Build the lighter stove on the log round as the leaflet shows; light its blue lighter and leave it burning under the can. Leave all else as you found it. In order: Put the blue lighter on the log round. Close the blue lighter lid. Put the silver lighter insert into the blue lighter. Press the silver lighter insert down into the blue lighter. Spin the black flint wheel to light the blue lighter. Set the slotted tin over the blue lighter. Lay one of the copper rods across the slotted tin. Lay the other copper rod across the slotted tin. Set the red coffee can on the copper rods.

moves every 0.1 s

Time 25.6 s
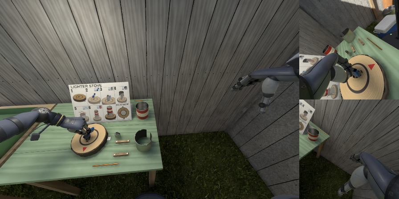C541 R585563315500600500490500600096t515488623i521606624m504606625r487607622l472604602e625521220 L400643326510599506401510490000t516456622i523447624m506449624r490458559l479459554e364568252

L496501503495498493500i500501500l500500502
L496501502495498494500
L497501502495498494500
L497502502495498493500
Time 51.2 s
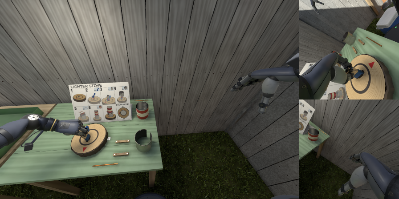C541 R585563315500600500490500600096t515488623i521606624m504606625r487607622l472604602e625521220 L400641324513596526401514499006t516465625i524443626m507445626r490457556l478458551e362574241

L505503504491501511500
L505502505492500510500
L504502504493500509500
L503501502
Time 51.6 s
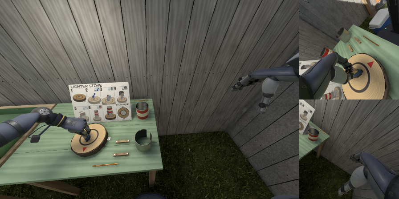C541 R585563315500600500490500600096t515488623i521606624m504606625r487607622l472604602e625521220 L401642326500599514400500499006t516465625i524443626m507445626r490457556l478458551e363574247

L501500501499500502500
hold
hold
hold
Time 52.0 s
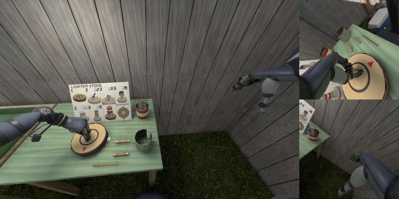C541 R585563315500600500490500600096t515488623i521606624m504606625r487607622l472604602e625521220 L401643326499599514400499498006t516465625i524443626m507445626r490457556l478458551e364574248

L501501500
L501504500
L500505500
L499504500t500491497i499505498m499504498
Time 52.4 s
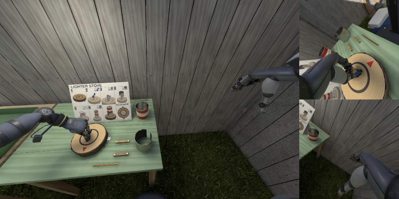C541 R585563315500600500490500600096t515488623i521606624m504606625r487607622l472604602e625521220 L402644326499599514400499498006t516465625i524443626m507445626r490457556l478458551e364575248

L500502500t500497499i500502499m500501499
Lt500501500i500499500m500499500
Lt500502500i500498500m500498500
Lt500503500i500496500m500497500
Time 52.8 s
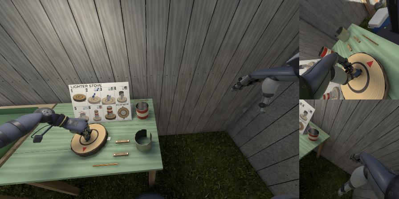C541 R585563315500600500490500600096t515488623i521606624m504606625r487607622l472604602e625521220 L402644326499599514400499498010t516467625i524442626m506443626r490457556l478458551e364575248

Lt500504500i500496500m500496500
Lt500509500i500490500m500489500r500502503l501502504
Lt500507500l500501503
Lr500502507l501502506
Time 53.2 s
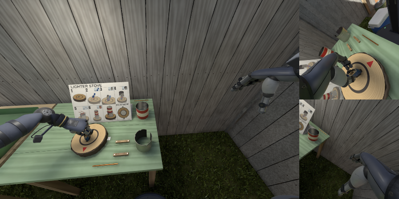C541 R585563315500600500490500600096t515488623i521606624m504606625r487607622l472604602e625521220 L402644326499599514400499498027t516475625i524432626m506433626r490459559l478460554e364575248

Lt499501500i500498500r500501504
Ll500500503
Lr500500502l500500502
Lr500500502
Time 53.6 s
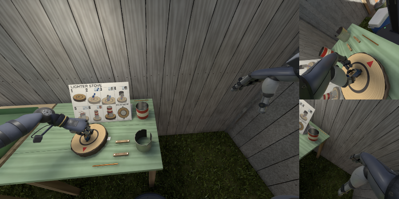C541 R585563315500600500490500600096t515488623i521606624m504606625r487607622l472604602e625521220 L402644326499599514400499498029t515475625i524432626m506431626r490459563l478460557e364575248

Lr500500502
Lr500500502l501500501
Lr500500502
hold
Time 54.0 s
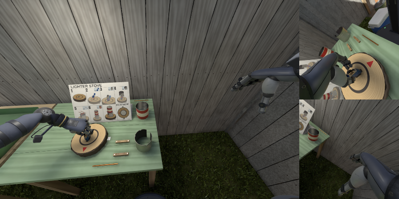C541 R585563315500600500490500600096t515488623i521606624m504606625r487607622l472604602e625521220 L402644326499599514400499498029t515475625i524432626m506431626r490459566l479461559e364575248

L500499499
L500491499
L500481500
L500469500e497487497
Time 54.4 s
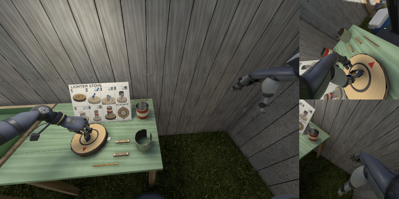C541 R585563315500600500490500600096t515488623i521606624m504606625r487607622l472604602e625521220 L402639326499599514400499498029t515475625i524432626m506431626r490459566l479461559e364574247

L500462500
L500466500
L500476500
L500488500
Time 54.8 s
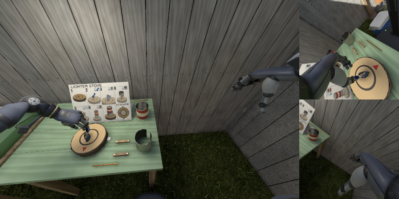C541 R585563315500600500490500600096t515488623i521606624m504606625r487607622l472604602e625521220 L401626326499599515400499498029t515475625i524432626m506431626r490459566l479461559e362569246

hold
L500500500
hold
Lt501499499
